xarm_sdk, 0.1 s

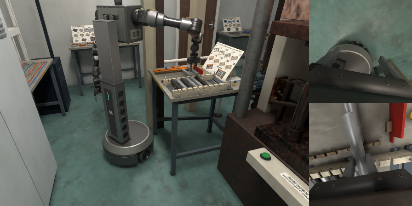R 416 -514 951, 0 1 -100, 82 -57 -1, 29. L -20 384 562, 0 0 -100, 98 17 0, 110. Base. Camera -1109 -1338 1549, 67 57 -48, 64 -77 -2
right.set_servo_cartesian([416.1, -513.7, 950.6, -179.7, -0.4, 55.0])
right.set_gripper_position(225)
left.set_servo_cartesian([-19.6, 384.4, 562.2, -179.8, 0.1, 100.1])
left.set_gripper_position(850)
base.move(0.0, 0.0, 0.0)

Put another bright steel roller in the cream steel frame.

right.set_servo_cartesian([398.6, -568.0, 951.4, -179.9, 0.1, 55.0])
right.set_gripper_position(163)
left.set_servo_cartesian([-19.8, 384.9, 561.6, -179.8, 0.2, 100.1])
